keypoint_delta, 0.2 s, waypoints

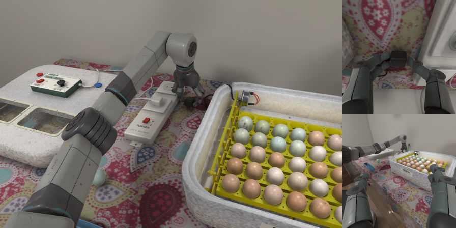R 264 361 -7, -38 12 92, 92 -1 39, 126, tips 0 -75 146, 12 74 147, -12 74 147. L 37 555 780, 8 98 19, -93 0 38, 35, tips 0 26 145, 12 -27 147, -12 -26 147. Camera 598, -3 62 78, 100 5 0

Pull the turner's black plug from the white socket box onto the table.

R500500501501500499501500499 L499500499484500509519500495t500511500i500489499m500489499
